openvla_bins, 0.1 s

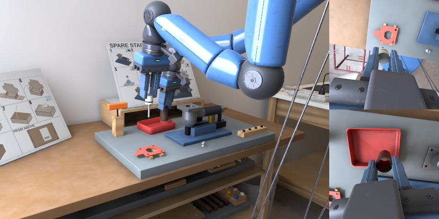R 1 -15 1150, -17 91 38, 64 -20 75, 31. L -48 -49 855, -13 90 42, 83 -13 54, 23. Base. Camera 419, 2 -96 -27

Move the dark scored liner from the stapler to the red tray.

128 135 130 128 128 128 0 128 128 128 128 128 128 0 128 128 128
